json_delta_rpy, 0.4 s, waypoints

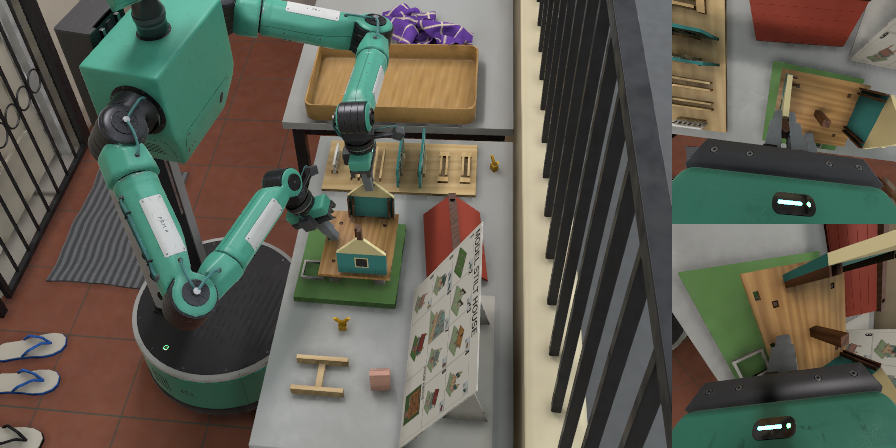R 485 -99 99, 48 15 -87, 86 10 49, 0. L 551 -3 200, 11 2 -99, 20 -98 1, 7. Base. Camera 1069 -1310 1595, -29 61 -74, 94 34 -8

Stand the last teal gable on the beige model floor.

{"right": {"position": {"x": 0.8, "y": -0.4, "z": -4.7}, "rotation": {"roll": 0.0, "pitch": 0.3, "yaw": 0.0}}, "left": {"position": {"x": -0.3, "y": 0.4, "z": -7.9}, "grip": 0.00}, "base": {"forward": -0.1, "left": 0.0, "turn_left": 0.0}}
